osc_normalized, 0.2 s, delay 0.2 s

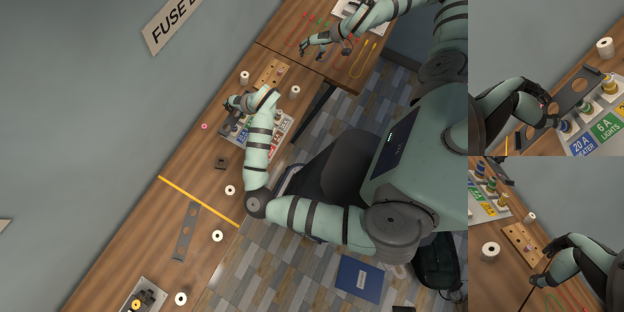R 426 -299 151, 0 0 -100, 99 16 0, 47, tips 12 10 105, 18 69 106, 3 69 106. L 554 41 123, 0 0 -100, -100 1 0, 30, tips 13 -18 104, 18 -60 105, 3 -62 105. Base. Camera 370 397 860, 14 -27 -95, -86 -51 2

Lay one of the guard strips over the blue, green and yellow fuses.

[0.000, 0.000, 0.000, 0.000, 0.000, 0.000, -0.17, 0.000, 0.000, 0.000, 0.000, 0.000, 0.000, 0.000, 0.000, 0.000, -0.012, -0.048, -0.065, 0.008, 0.002, 0.016, 0.62, 0.000, 0.000, 0.000, 0.000, 0.000, 0.000, 0.000, 0.000, 0.000, 0.000, 0.000, 0.000]
